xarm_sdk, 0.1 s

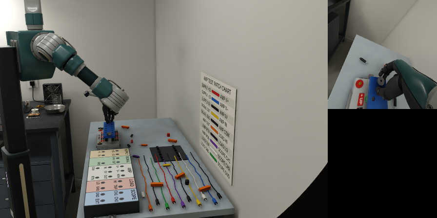R 430 42 88, -1 0 -100, 80 60 -1, 30, tips 14 24 125, 24 69 126, 6 69 125, -10 41 62, -22 40 56. Base. Camera -446 -1554 627, 61 75 -26, 78 -63 -1
arm.set_servo_cartesian([429.6, 42.0, 88.1, -179.5, -0.1, 127.1])
arm.set_gripper_position(266)
arm.move_thumb(14.5, 23.9, 124.6)
arm.move_index(23.7, 69.1, 125.5)
arm.move_middle(5.8, 68.6, 125.0)
arm.move_ring(-10.0, 40.7, 61.8)
arm.move_little(-21.9, 39.7, 55.7)
base.move(0.0, 0.0, 0.0)

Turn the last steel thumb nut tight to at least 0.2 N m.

arm.set_servo_cartesian([429.5, 42.1, 88.9, -179.6, -0.9, 152.3])
arm.set_gripper_position(265)
arm.move_thumb(14.6, 23.6, 124.6)
arm.move_index(23.6, 69.0, 125.5)
arm.move_middle(5.8, 68.7, 124.9)
arm.move_ring(-10.0, 40.8, 63.7)
arm.move_little(-21.5, 39.9, 56.9)
base.move(-0.1, 0.0, 0.0)
